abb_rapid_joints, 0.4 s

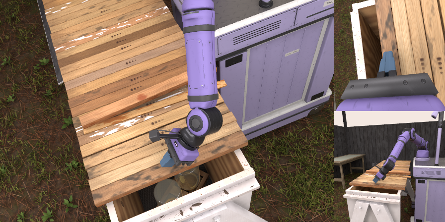R joints -68 68 0 63 123 -47 108, 655 658 354, 66 0 -75, 0 -100 0, 0. Camera 700 1131 1281, -9 -57 -82, -93 35 -14
MoveAbsJ [-67.7,67.8,0.0,63.4,122.7,-47.1,107.9], vmax, fine, tool0;
g_MoveTo 0.0;

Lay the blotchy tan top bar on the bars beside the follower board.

MoveAbsJ [-67.7,69.6,0.0,62.1,122.4,-46.9,108.4], vmax, fine, tool0;
g_MoveTo 0.2;
